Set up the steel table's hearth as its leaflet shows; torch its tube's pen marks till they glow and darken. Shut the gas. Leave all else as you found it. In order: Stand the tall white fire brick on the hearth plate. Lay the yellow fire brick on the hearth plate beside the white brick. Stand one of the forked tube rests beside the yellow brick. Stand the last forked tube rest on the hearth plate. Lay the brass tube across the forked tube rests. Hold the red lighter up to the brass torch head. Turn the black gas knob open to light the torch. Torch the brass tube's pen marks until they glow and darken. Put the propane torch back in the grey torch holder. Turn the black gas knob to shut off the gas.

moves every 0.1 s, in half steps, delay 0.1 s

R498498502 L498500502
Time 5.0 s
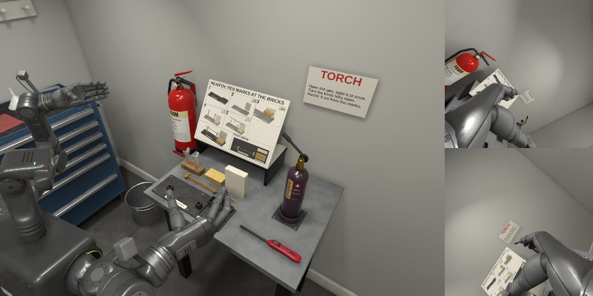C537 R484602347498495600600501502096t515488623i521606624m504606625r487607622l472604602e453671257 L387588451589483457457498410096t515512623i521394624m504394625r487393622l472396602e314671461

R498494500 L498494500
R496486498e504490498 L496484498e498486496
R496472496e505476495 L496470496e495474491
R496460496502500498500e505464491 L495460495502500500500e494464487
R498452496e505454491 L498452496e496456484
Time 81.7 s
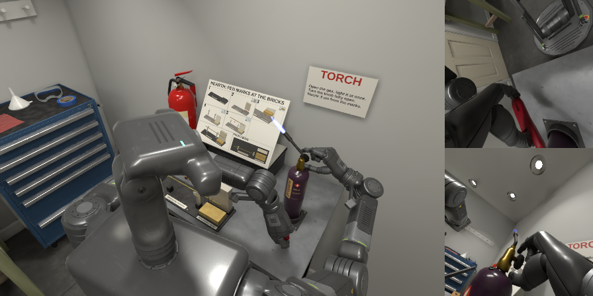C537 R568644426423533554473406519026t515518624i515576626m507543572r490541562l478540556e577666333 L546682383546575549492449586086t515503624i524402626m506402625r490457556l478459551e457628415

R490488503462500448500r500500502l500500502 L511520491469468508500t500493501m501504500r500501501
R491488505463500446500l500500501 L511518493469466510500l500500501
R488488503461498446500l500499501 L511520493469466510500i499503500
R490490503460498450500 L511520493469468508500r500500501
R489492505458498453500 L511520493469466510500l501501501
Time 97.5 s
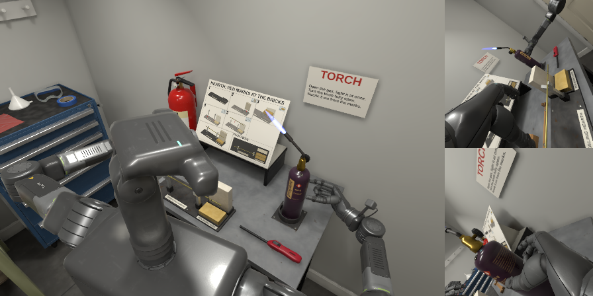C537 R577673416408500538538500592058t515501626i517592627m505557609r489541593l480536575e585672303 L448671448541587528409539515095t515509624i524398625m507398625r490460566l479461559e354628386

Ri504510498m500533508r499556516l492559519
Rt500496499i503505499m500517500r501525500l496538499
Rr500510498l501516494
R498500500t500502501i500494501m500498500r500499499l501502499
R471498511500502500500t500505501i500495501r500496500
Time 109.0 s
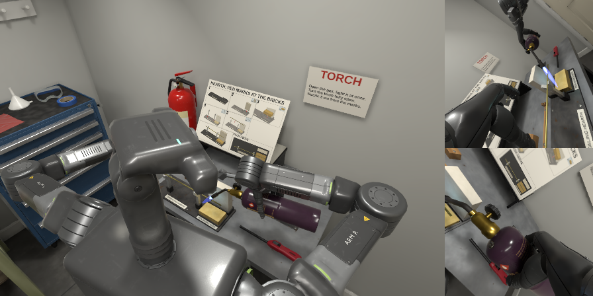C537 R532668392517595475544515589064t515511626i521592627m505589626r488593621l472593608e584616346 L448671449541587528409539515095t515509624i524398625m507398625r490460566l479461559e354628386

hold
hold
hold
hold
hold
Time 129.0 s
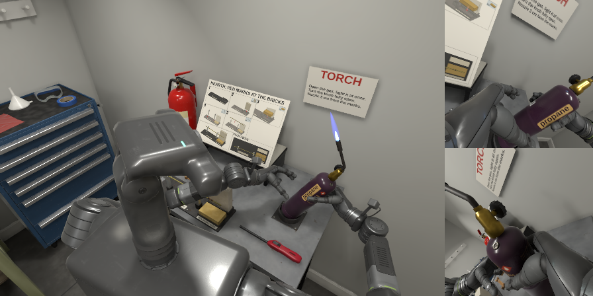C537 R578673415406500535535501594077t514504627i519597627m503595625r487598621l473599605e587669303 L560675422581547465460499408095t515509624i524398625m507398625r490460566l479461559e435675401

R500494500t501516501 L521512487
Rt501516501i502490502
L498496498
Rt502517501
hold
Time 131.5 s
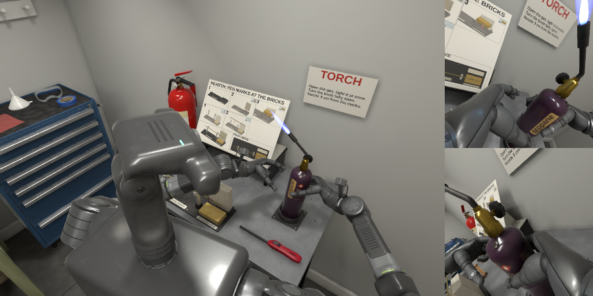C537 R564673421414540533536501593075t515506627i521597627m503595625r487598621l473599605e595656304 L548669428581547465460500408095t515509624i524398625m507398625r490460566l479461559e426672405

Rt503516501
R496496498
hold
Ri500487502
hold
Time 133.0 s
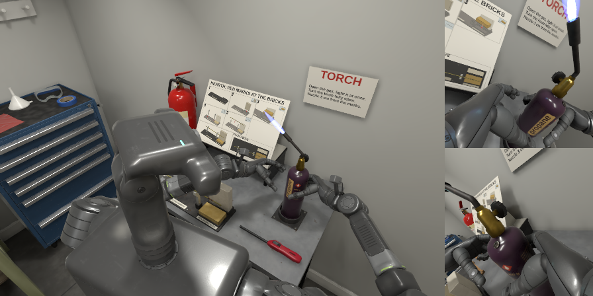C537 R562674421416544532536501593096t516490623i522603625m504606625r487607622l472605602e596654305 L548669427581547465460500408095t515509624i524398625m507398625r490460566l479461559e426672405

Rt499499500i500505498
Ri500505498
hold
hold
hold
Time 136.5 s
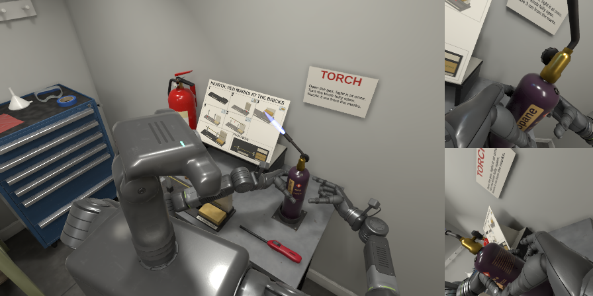C537 R579673416407500537537500593072t515488623i516605624m506544579r490540570l479538566e587670303 L565678421581547465461500408095t515509624i524398625m507398625r490460566l479461559e441676399

R496494498502500498500t500502501i499498501m500500496r500501496l500501495
R498486500513502492500t500508501i499492501
R498476500528504485500t500512501i500489501l500500498e479524509
R498468500542506477500t500513501i500487501e466536516
R498462498549508472500i500487500
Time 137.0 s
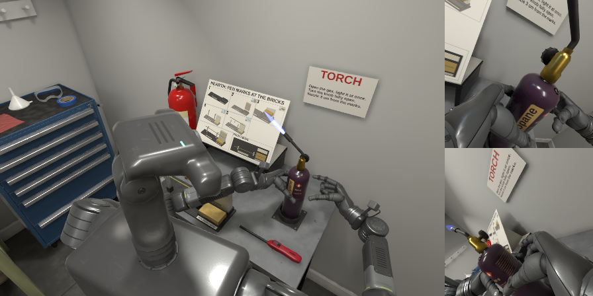C537 R579669416408502539538484591058t515497624i515595625m506544574r490540566l478539560e585672304 L565678421581547466461500408095t515509624i524398625m507398625r490460566l479461559e441676399

R500458498555508471500i500488500
R500458500555508471500t500503498i500489500
R500458500555508471500t500508499i500495500
R498458500555506469500t500510500i500495500
R498458500557506469500t500511500i500496500
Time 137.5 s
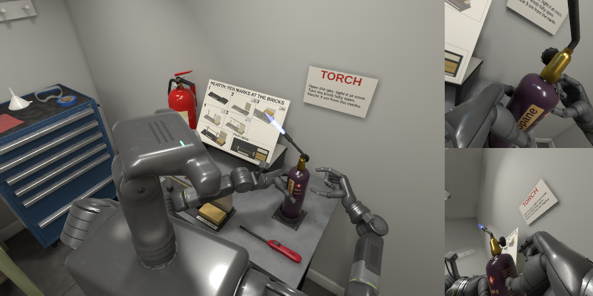C537 R580659417412505548532433567038t515509624i515579625m506544574r490540566l478539560e576679312 L564678421581547466461500408095t515509624i524398625m507398625r490460566l479461559e441676399

R498458500555508469500t500507500i501491499m500500499r500500499l500500499e490488550
R498460498555508471500t500499500i500499500m499500500r500499500l501500500e495482547
R498460498555508471500t500502500m500500501r500499500 L498498498
R493462505551506472500t500510499i500492499m500500499r500500499l500500499
R483464510545506475500t500502500i500501500m501500500r500501500l500501500
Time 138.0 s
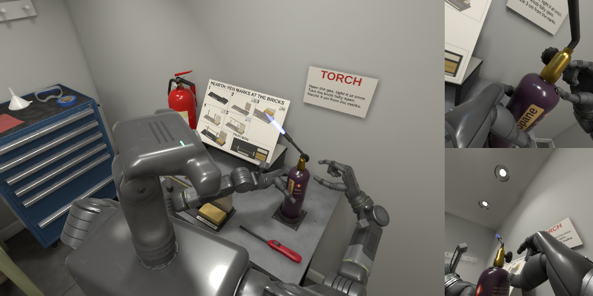C537 R580649417417502556512403522028t515517625i515575625m506544574r490540566l479539560e573676325 L565678421581547466461500408095t515509624i524398625m507398625r490460566l479461559e441676399

R472474517532504482500t500499500
R463484525521502487500m500500501l500500501
R459490527t500499500
R461496525
R468498520
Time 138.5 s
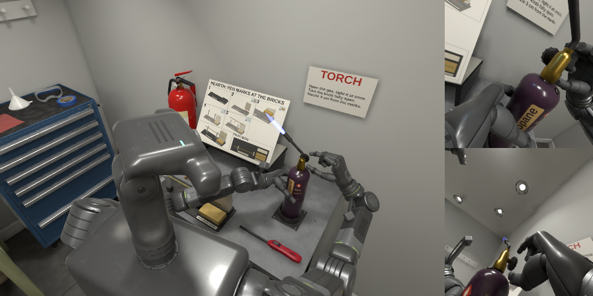C537 R573644423419500558500400501026t515518624i515575625m506543574r490541566l479539560e570671336 L564678421581547466461500408095t515509624i524398625m507398625r490460566l479461559e441676398

R476498515
R485496508
R492498501
hold
hold
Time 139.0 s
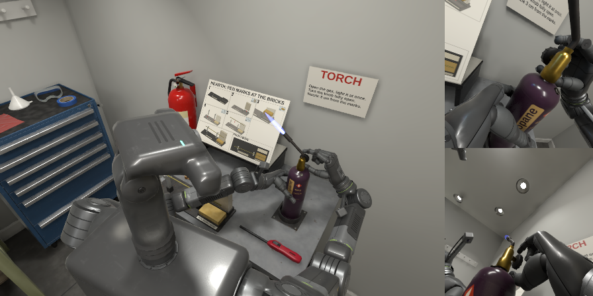C537 R569644426419500558500400501025t514519624i515575625m506544574r490541566l478539560e567672338 L565678421581547465461500408095t515509624i524398625m507398625r490460566l479461559e441676398

R496498498500502500500t501502500i500498500 Lt500496500i500504500m500503500
R498498498498504502500t501508500i500492500 Lt500491500i500510500m500509500
Rt501512500i500489500 Lt500488500i500513500m500512500
R498498498i500489500 Lt500497500i500502500m500502500
Rt501508498i501491498m500500499r500500499l500500499 Lt501484501i499508501m500508500r500500498l500500499
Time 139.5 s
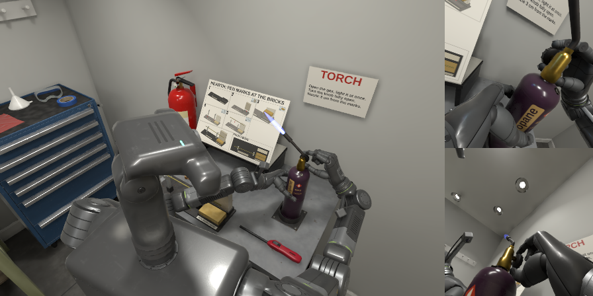C537 R569644426420500560501400502015t515527625i515569626m506543574r490541566l478539560e567673337 L564678421581547466461500408074t515498624i524410625m506408625r490460566l479461559e441676398

R498498500500500498500t502521492i503479492m500500497r500500497l501500497 Lt500496500i500503500m500505500r500499500l501500500
R498494500490500487500t504533486i506467485 Lt500488500i500507500m500506500r500500499l500500499
R498492498481500474500m500500497r500500497l501501497e538482479 Lt501475498i499512500m500511499r500500497l500499498
R498488496471500461500t504534485i507466485m500500497r500500497l501500497 Lt502463495i499517500m499516498l501500497
R498488498464500452500t504535485i506467486m500500497r500500497l500500498 Lt502468496i499515499m499513498r500500497l501499497
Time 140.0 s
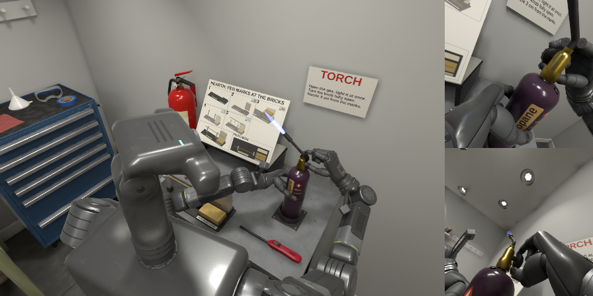C537 R569644426421516559488401511012t515528624i515566625m507544571r490540562l479540556e571672335 L564678421581547465461500408067t515494625i524412626m507411625r490460564l479460557e441676398

R496486500462498448500m500500497r500500497l500500498 Lt502471496m500514498r500500497
R494486501462498448500m500500497r500500497l500500498 Lt502474497i499514499m500513498l500500498
R492486501461500446500 Lt501478498i499512500m500511499r500500497l500500498
R490486501461500446500m500500497r500501498l500501498 Lt501482499i499509500m499508499l500500498
R490486503460498448500 Lt501486499i499507500m500506499r500499497l500499498
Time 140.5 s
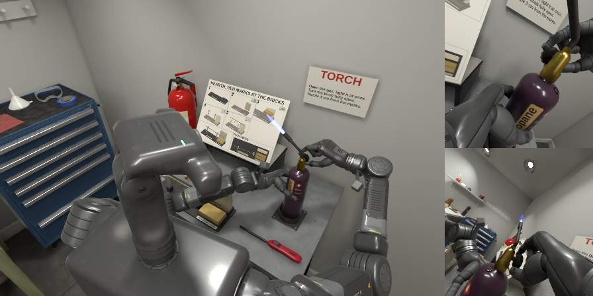C537 R569644426440568543446427542012t515528624i516566625m507544566r491540558l479540553e584657332 L565678421581547465461500408067t515494625i524412625m507411625r490460559l479460554e441676398

R490488503458498451500 Lt501488500i499506500m500505500l500499498
R491488505456498451500m500501498r499501499l500501499 Lt501489500m500505500
R491490505456496453500 Lt501490500i499505500m500504500r499499499l500499499
R489490507454496453500 L496498498498500500500
R487492506456496453500i505468486r500501499 Lt501489500r500499499
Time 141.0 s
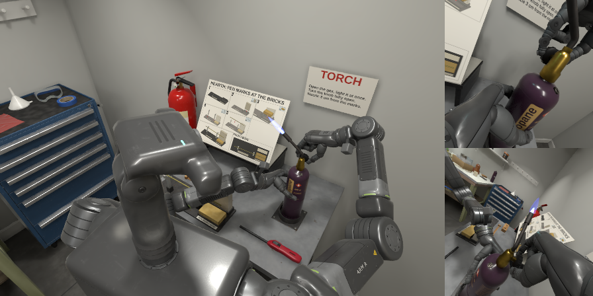C537 R568644427477597508423477559013t515528624i516566625m507545563r490542557l478541551e586636342 L565678421581547466461500408068t515495624i524412625m507411625r490459557l478458551e441676398

R487494506458494453500 Li499506500m499505500r500498499
R489494505460492452500 Lt501488500
R490494503467494458500 L498498498t501489500
R490494501476496467500
R494494499486498480500
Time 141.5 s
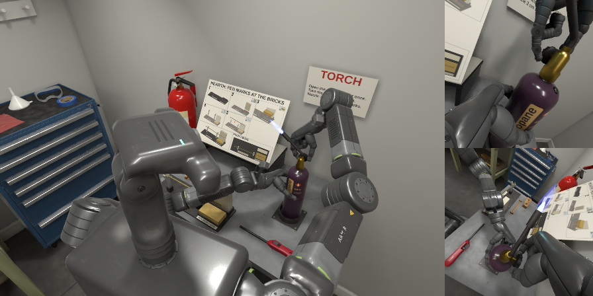C537 R568644427517595472422530554013t515528624i515566625m507545563r490542556l478541551e573617357 L564678421581547465461500408068t515495624i524412625m506410625r490457556l478458551e441676398

hold
hold
Rt502527490i504475491
Rt501510498i502491498
Rt500499500i500501500
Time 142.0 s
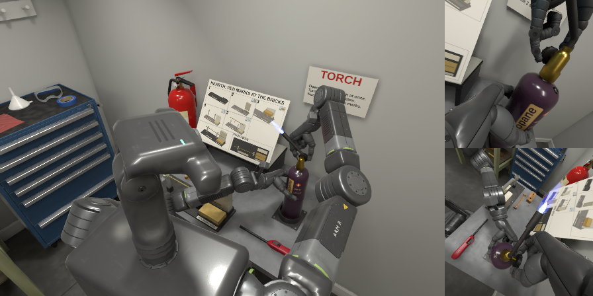C537 R568644427523592469423537552013t515528624i515566625m507545563r490542556l478541551e569614360 L565678421581547465461500408068t515495624i524412625m506411625r490457556l478458551e441676398

Rt500499500i500501500
Rt500499500i500501500
Rt500499500i500501500
Rt500494500i500505500m500500502r500499501l500499501
Rt500491499i500508500m500499506r500497503l501498503
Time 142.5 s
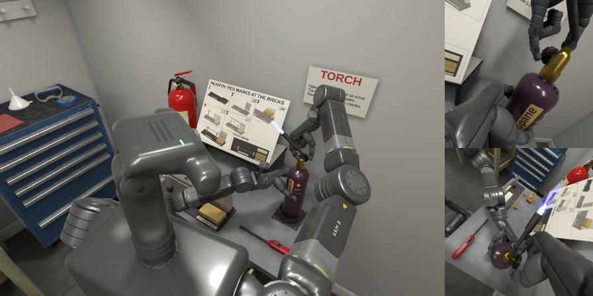C537 R568643427523592469423537552018t515524625i515570625m507545563r490542556l478541551e569613360 L565678421581547465461500408068t515495624i524412625m506411625r490457556l478458551e441676398

Rt500493499i500505500r500498506l501498505
Rt500498500i500501500m500500506l500499503
R496498498502500502500m500500506r500500503l500500502
R500498496512502515500r500500502l500500502e528514483
R504498496522504530500t500501500r500500502
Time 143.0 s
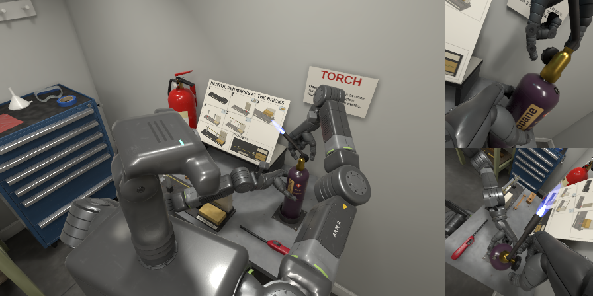C537 R567643427521593470422535553027t515517624i515575625m507544573r490540562l478539556e569613360 L564678421581547465461500408068t515495624i524412625m506411625r490457556l478458551e441676398

R507498491533506544500r500500502 Lt500489500i500506500m500505499
R509498489545506553500r500500502l501500502
R511500489551506554500r500500502
R507500489553506554500l500500502e547594424
R505502489553506554500l500500501
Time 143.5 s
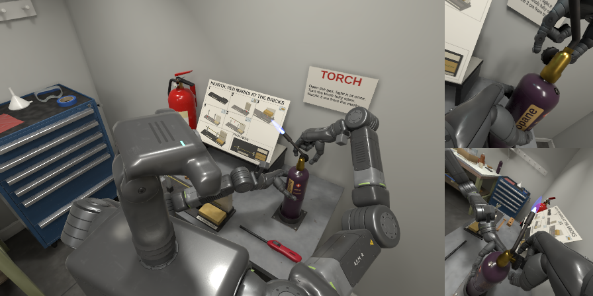C537 R568643427479597507422479559026t515518624i515575625m507544574r490540565l479539559e584630346 L564678421581547465461500408068t515495624i524412625m506411625r490457556l478458551e441676399

R505504489551504554500
R505506491549502557500
R503508494547502559500
R502510496545502559500
R502512498543500559500
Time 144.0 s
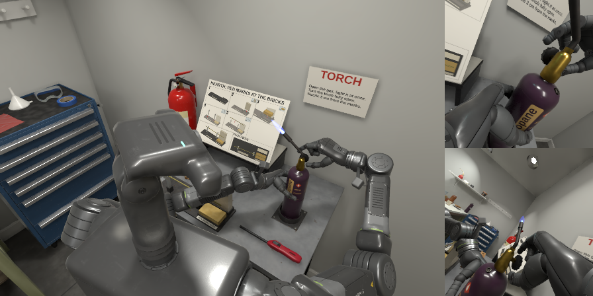C537 R569643426436562547451421538026t515518624i515575625m507544574r490540566l479539559e586656332 L564678421581547465461500408068t515495624i524412625m506411625r490457556l478458551e441676399

R500510498536500552500
R498508498529500539500
R498504498517500522500
hold
hold
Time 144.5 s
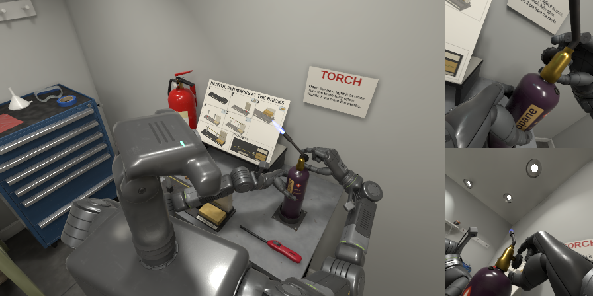C537 R569644426422522558483402514026t515518624i515575625m507544574r490540566l479539559e574670333 L564678421581547465461500408068t515495624i524412625m506411625r490457556l478458551e441676399

hold
R496496500500496496500t500506500i500494500
R494494503500492496500t500511500i501489500
Rt500512500i501488500
R496496500500498498500t500503499i500496499
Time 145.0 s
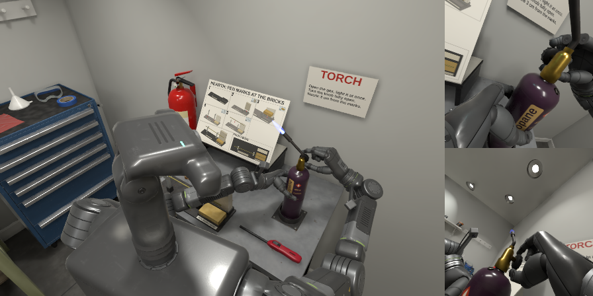C537 R569644426420523555481403514016t515525625i515568626m507544574r490540566l479539559e574668335 L565678421581547465461500408068t515495624i524412625m506411625r490457556l478458551e441676399

Rt501515495i502486495m500500498r500500498l500500498
R496496498498498496500t503528490i505473489m500500497r500500497
R496494498490500485500t504534486i506468486m500500497r500500497l501500497e519482492
R496492498481500472500m500500497r500500497 Lt502490500i499505500m500504500
R494488499473500457500t502534486i502468485m500500497r500500497l501501497
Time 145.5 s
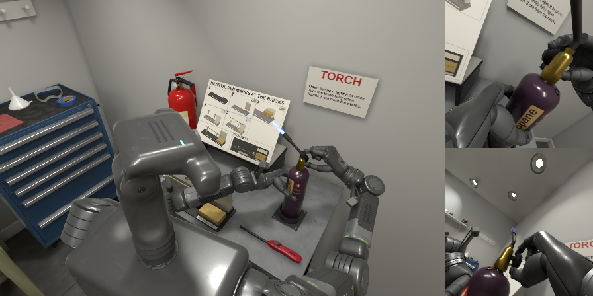C537 R568644427422532553474405519013t516527624i517565625m507544571r490540563l479539557e576666335 L565678421581547465461500408068t515495624i524412625m506411625r490457556l478458551e441676399

R492486499465498446500i506469486m500500497r500500497
R490484501461500442500m500500497r500500497l500501498
R490486503461500442500
R490486503459500442500m500500497r500501497l500500498
R491488505457500445500
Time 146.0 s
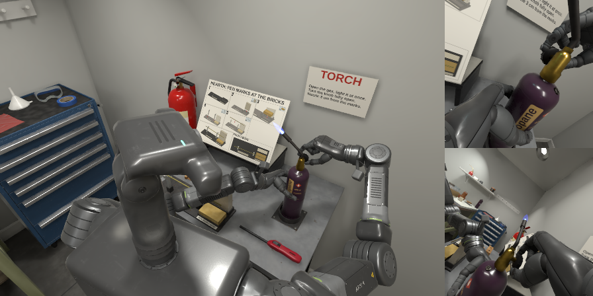C537 R568644427449579533434439545013t515526624i515564624m507544566r490540559l479540554e586650335 L565678421581547465461500408068t515495624i524412625m506411625r490457556l478458551e441676399

R489488505455498447500
R489490505453496447500t505535485m500501498r499501499l500501499e479402559
R487490508453496447500e463402561
R489492505456496449500
R488492503465496456500r500502499l500501499
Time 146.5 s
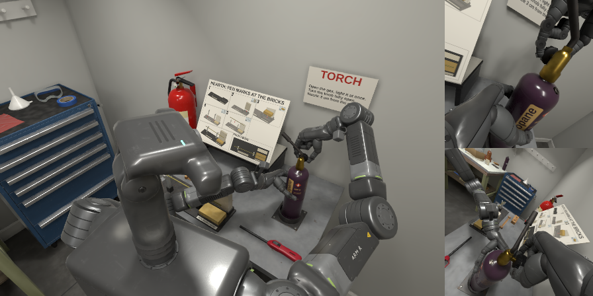C537 R568644427494600493417499556013t515527624i515564624m507545563r490541557l478541552e583626348 L564678421581547465461500408068t515495624i524412625m506411625r490457556l478458551e441676399

R490492501473496463500
R494490499485496478500
hold
hold
Lt499491500i499504500m500503500
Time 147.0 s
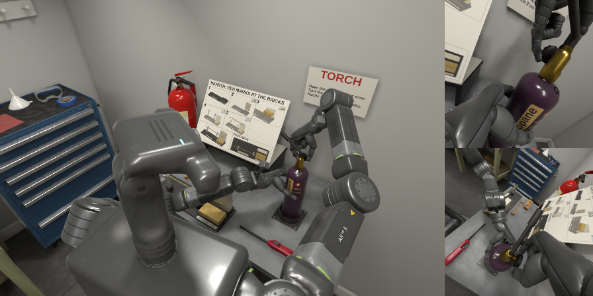C537 R568644427515596477418525552012t516528624i515565624m507545563r490543556l478542551e574616357 L564678421581547465461500408068t516495624i524412625m507411625r490457556l478458551e441676399

Rt502525491i504476491 Lt499494500i499503500
Rt500509498i501491498 Lt500498500i500501500m500501500
Rt500499500i500501500 Lt500501500i500499500m500499500
Rt500499500 Lt500501500i500499500
Rt500499499i500500499 Lt500502500i500498500m500498500
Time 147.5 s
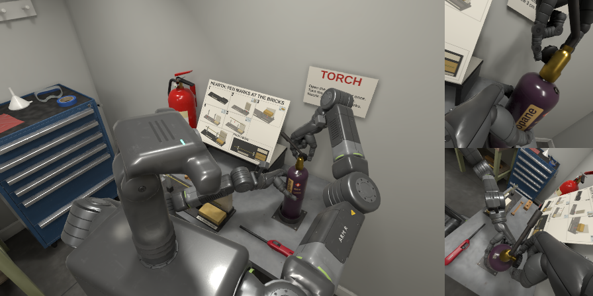C537 R568643427515596477418525552016t515526624i515568625m507545563r490543556l478542551e574616357 L564678421581547465461499408071t516496624i524411625m507410625r490457556l478458551e441676399

Rt500499499i500500499 Lt500502500i500498500m500498500
Rt500495500i500504500m500500502r500499501l500499501 Lt500505500i500493500m500495500r500501501l500501501
Rt500490500i500511501m500499506r500499502 Lt499510500i500489500m500490500r500501502l500500503
Rt500491500i500508501m500498507r500498506l501498505 Lt499510500r500502506l500501504
R498500498t500496500m499499507r500499504l501499503 Li500495500r500501504l501503504
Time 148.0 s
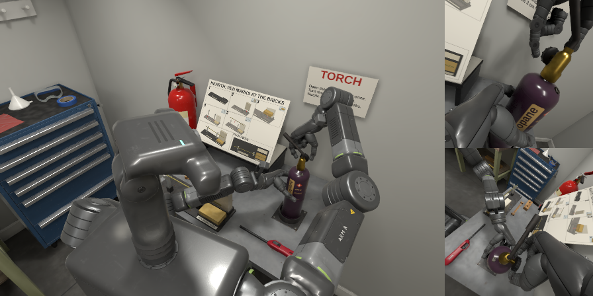C537 R567642427515596477418525552028t515517624i515576625m507544567r490542557l478541552e573615357 L564678421581547465461499408089t516505625i524400625m507401625r490458558l478458553e441676398

Rm499500505l501499506 Lr500501507l501502505
Rt500502500r500498503
R498494498m500500502r500498504l500499504 Lr500501503
R496474500 Lr500500501l500500501
R498450500502500500500r500500502 Lr500500501
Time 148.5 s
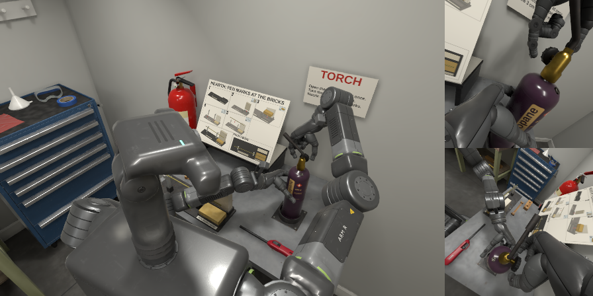C537 R568642427515596477418525552029t515516624i515577625m506543573r490539564l478539559e573615357 L564678421581547465461499408095t515509624i524398625m507398625r490460565l479461559e441676399

R511436491511502509500r500501501
R530438478521502522500r500501501
R548456464528504531500r500501501
R553478453529504537500 L498496498
R553490441531502539500 L483488506
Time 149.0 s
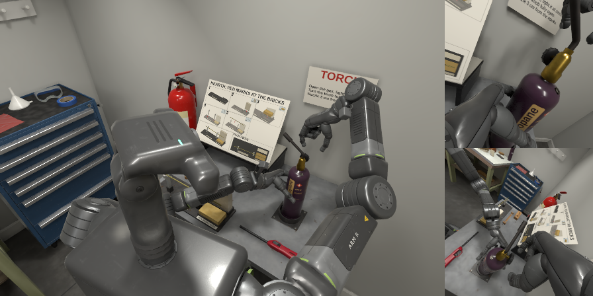C537 R574629423498600493417503556029t515516624i515577625m506543574r490540566l478539560e579613352 L564678421581547465461499408095t515509624i524398625m507398625r490460566l478461559e441676399

R548494428533502538500e570570407 L461476515e466488520
R536500413530502535500 L442462523e451482528
R525502402528502529500 L429456527e441480529
R516504412521500522500 L425454527e437478528
R512504432516500518500 L427454529
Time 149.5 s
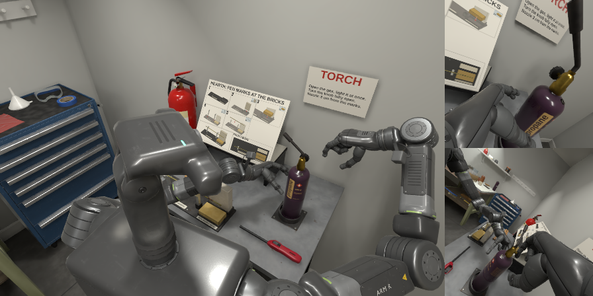C537 R584628403468593521424462552029t515516624i515577625m506543574r490540566l478539560e597632326 L552670427581547465461500408095t515509624i524398625m507398625r490460566l478461559e431673403

R504504465 L439462525
R499502490 L452472520
L473484511
R498498500500500500500 L490492503
hold
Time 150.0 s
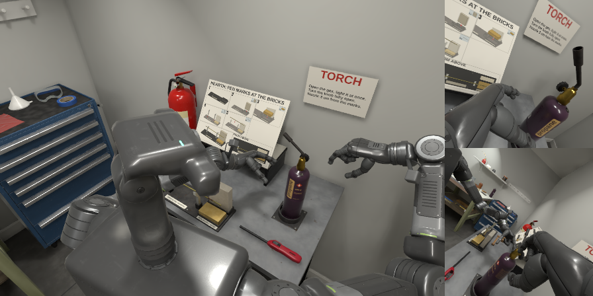C537 R585629397462589525426455550029t515516624i515577625m506543574r490540566l478539560e599638315 L539663432581547465461499408095t515509624i524398625m507398625r490460566l478461559e419669408

hold
hold
hold
R494498501
hold
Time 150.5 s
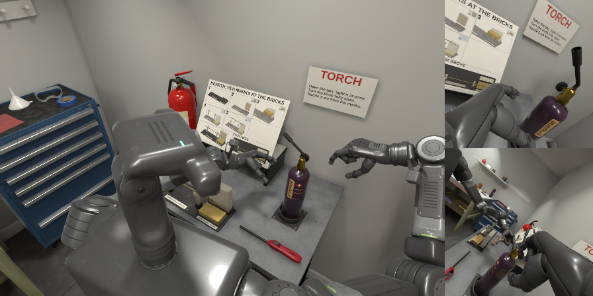C537 R585629396462589526426455550029t515516624i515577625m506543574r490540566l478539560e599638315 L540663432581547465461500408095t515509624i524398625m507398625r490460566l478461559e419668408

hold
hold
hold
hold
hold
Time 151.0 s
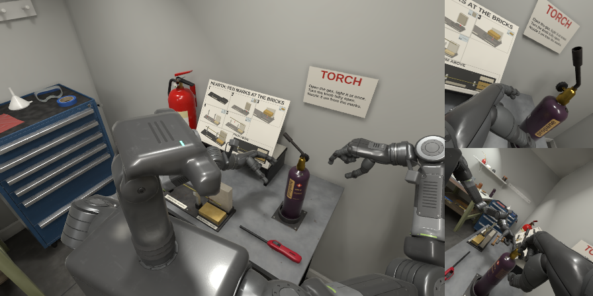C537 R585629396462589526426455550029t515516624i515577625m506543574r490540566l478539560e599638315 L540663432581547465461499408095t515509624i524398625m507398625r490460566l478461559e419668408

hold
hold
hold
hold
hold
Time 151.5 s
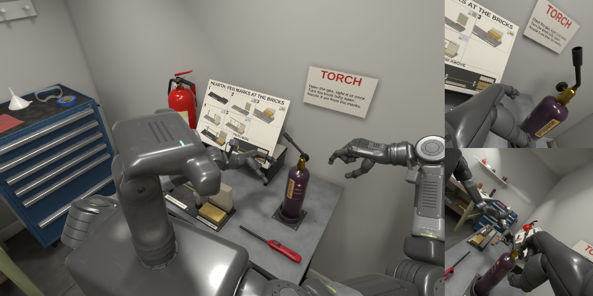C537 R585629396462589526426455550029t515516624i515577625m506543574r490540566l478539560e599638315 L540663432581547465461499408095t515509624i524398625m507398625r490460566l478461559e419668408

hold
hold
hold
hold
hold
